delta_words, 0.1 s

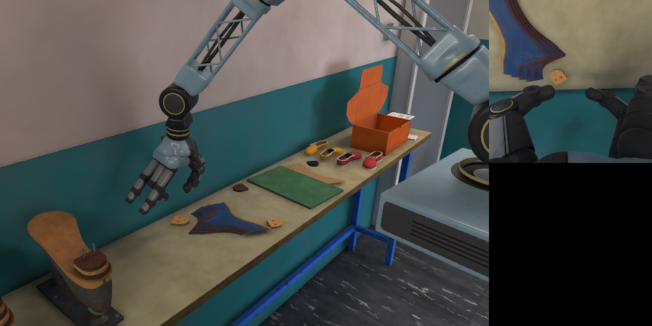R -183 542 1051, -9 99 8, -71 -1 -70, 53, tips 0 -39 162, 30 122 160, 0 37 164, -30 125 157. Camera 1468, 1 39 92, 100 -1 0

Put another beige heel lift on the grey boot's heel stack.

R right 1 down 29 away 27 ccw 15 close 1t500500500i500504496m500500500r500500500
